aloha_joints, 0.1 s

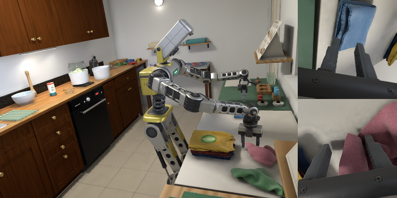R joints 72 34 -88 57 82 -76 -55, 557 -282 821, 0 0 -100, 98 -19 0, 58. L joints 50 36 -30 53 88 -95 0, 533 276 889, -2 -67 -74, -1 -74 67, 26. Torso joints 430. Base. Camera 519 -1425 1501, -38 87 -31, 92 36 -14
[0.869, 0.636, -0.523, 0.929, 1.534, -1.658, 0.009, 0.24, 1.257, 0.601, -1.530, 0.999, 1.423, -1.318, -0.963, 0.52, 0.430, 0.000, 0.000, 0.000]

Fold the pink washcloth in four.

[0.869, 0.636, -0.523, 0.929, 1.534, -1.658, 0.009, 0.24, 1.255, 0.606, -1.528, 1.005, 1.422, -1.309, -0.971, 0.40, 0.430, 0.000, 0.000, 0.000]
